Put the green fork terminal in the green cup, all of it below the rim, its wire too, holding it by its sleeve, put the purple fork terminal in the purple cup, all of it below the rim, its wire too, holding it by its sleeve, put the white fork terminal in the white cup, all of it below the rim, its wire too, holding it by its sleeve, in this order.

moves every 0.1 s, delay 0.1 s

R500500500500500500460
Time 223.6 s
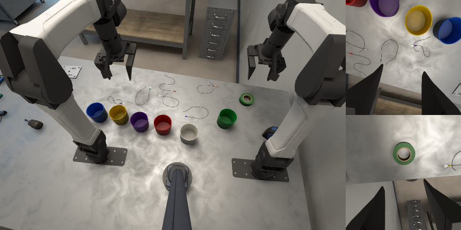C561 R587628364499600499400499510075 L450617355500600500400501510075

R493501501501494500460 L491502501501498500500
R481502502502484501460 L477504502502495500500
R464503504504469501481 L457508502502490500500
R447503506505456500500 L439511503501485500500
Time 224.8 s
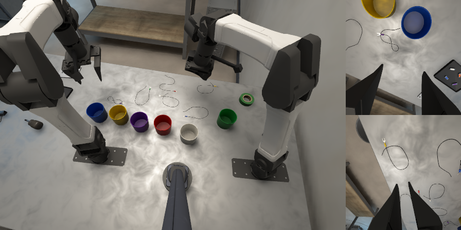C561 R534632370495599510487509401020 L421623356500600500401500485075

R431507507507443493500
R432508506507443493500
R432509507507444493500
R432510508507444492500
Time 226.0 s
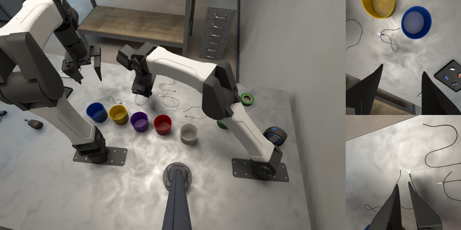C561 R476646375491597521597513478020 L421623356500600500401500485075

R501505502501500499500
R508514504504500496500
R515523506507501492500 L499500500
R513522504506501493500
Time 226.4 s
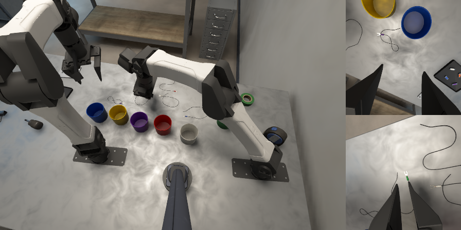C561 R478651376496597525597510478020 L421623356500600500401500485075

R506516501
R500511498
R499508497
R499504499
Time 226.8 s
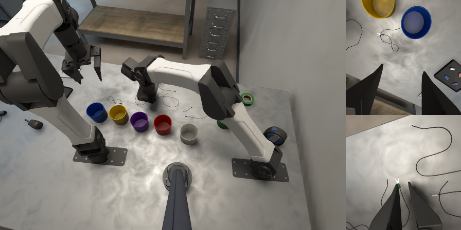C561 R479656376498596527597508478020 L421623356500600500401500485075

hold
hold
R500502500
R500504500
hold
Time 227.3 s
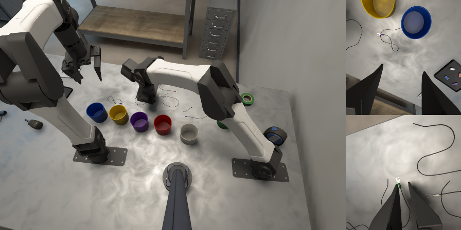C561 R479657376499596527597508478020 L421623356500600500401500485075

hold
hold
R500503500
R501505500
hold
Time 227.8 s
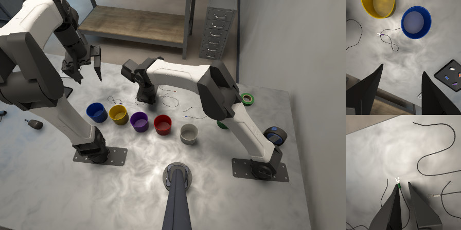C561 R479657376498596527597508478020 L421623356500600500401500485075

hold
hold
R500503500
R500505501
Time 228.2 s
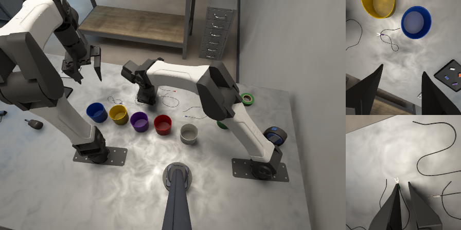C561 R479658376499596528597508478020 L421623356500600500401500485075

hold
hold
hold
R500507499
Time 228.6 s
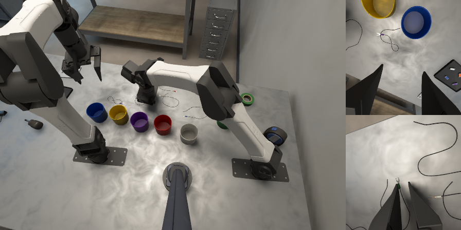C561 R479658376498596528597508478020 L421623356500600500401500485075

R500509499
hold
hold
hold
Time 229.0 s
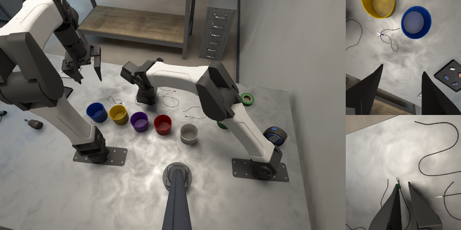C561 R479658376499596529597508478020 L421623356500600500401500485075

R501507498498500499480
R500506498
R499504499
R495503499
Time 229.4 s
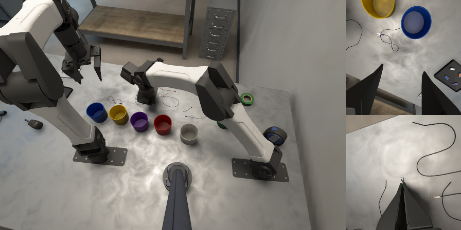C561 R479659376500596529597506478003 L421623356500600500401500485075

R496502498499500502500
R497497498501500504500
R498489498503501506500
R499478497504506509500
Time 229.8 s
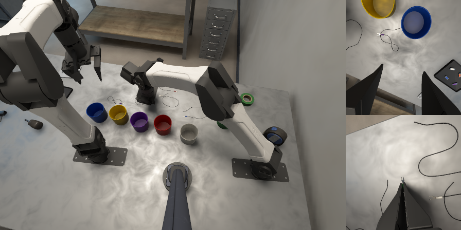C561 R479658376498595530597509478003 L421623356500600500401500485075

R500468496505512511500
R500458495505519514500
R502451494505525517500
R504442494503532521500
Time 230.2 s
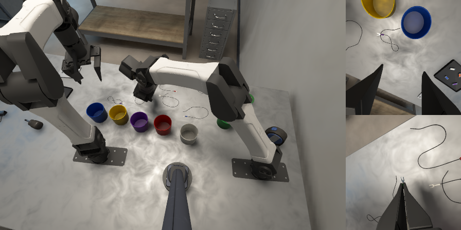C561 R478646375490592537590525463003 L421623356500600500401500485075

R506435493502538524500
R508434491500544529500
R512437489499547532500
R517441487497548534500
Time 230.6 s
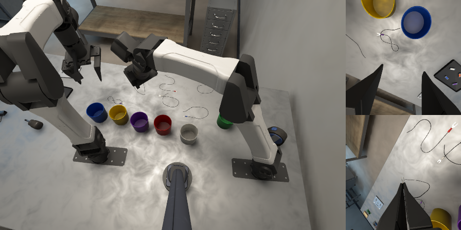C561 R481621372479586547540552424003 L421623356500600500401500485075

R522444485495547535500
R526448484493547535500
R530452484491547535500
R534458483488547534500
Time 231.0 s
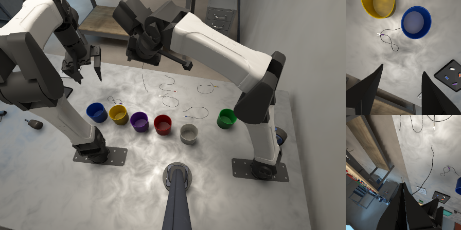C561 R488603367473580554474548416003 L421623356500600500401500485075

R537463482487546533500
R541468480485546532500
R544473477485546532500
R547477475484546533500
